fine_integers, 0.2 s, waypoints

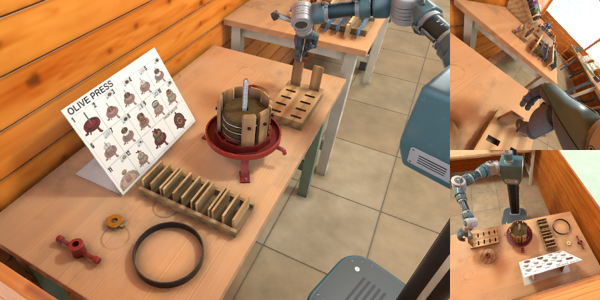R 677 -295 167, 0 0 -100, 30 -95 0, 26, tips 15 26 124, 23 67 126, 6 67 125, -10 40 66, -21 39 60. Base. Camera -67 821 838, 54 -52 -67, -69 -73 1
67707,-29533,16723,31046,4783,-25,2633,1496,2606,12429,2324,6746,12570,601,6730,12543,-1004,4010,6592,-2102,3922,5954,0,0,0

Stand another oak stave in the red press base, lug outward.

67721,-29603,15953,31042,4791,-27,2614,1504,2582,12431,2322,6751,12568,599,6736,12540,-1009,4012,6516,-2155,3924,5896,-1,-8,0
